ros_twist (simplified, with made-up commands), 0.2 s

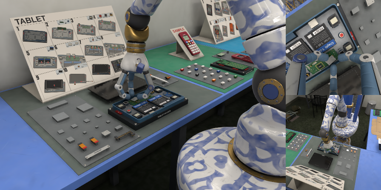R 489 7 32, -8 18 -98, 88 47 1, 27, tips 0 -22 133, 18 11 133, -18 11 133. Base. Camera -84 497 419, 65 -61 -45, -68 -73 -1

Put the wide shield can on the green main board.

twist: {linear: {x: 0.000, y: 0.000, z: 0.014}, angular: {x: 0.00, y: 0.00, z: 0.00}}
gripper: {position: 0.026}
thumb: {thumb_x: 0.000, thumb_y: 0.000, thumb_z: 0.000}
index: {index_x: 0.000, index_y: 0.000, index_z: 0.000}
middle: {middle_x: 0.000, middle_y: 0.000, middle_z: 0.000}
cmd_vel: {linear: {x: 0.000, y: 0.000}, angular: {z: 0.00}}
